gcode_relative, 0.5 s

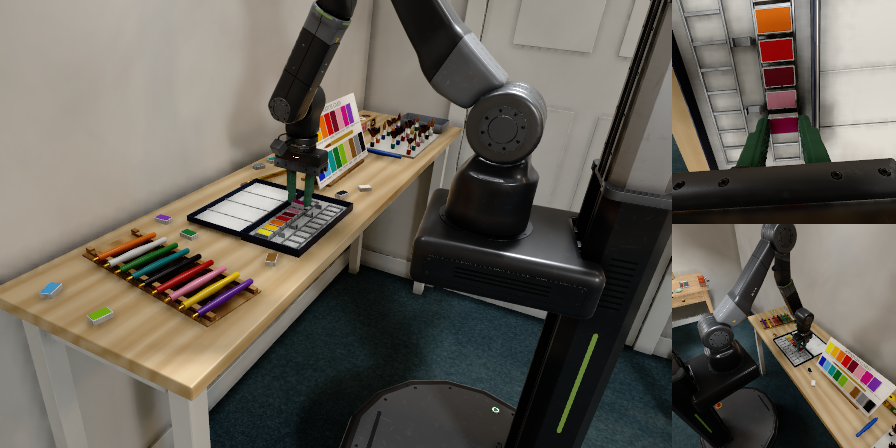R 463 -111 35, 0 0 -100, 99 -13 0, 31. Base. Camera 98 857 497, 24 -86 -45, -95 -31 7

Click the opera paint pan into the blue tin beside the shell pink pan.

G91 G1 X-1.4 Y0.1 Z-19.6 A0.0 B0.0 C0.0 S0.6
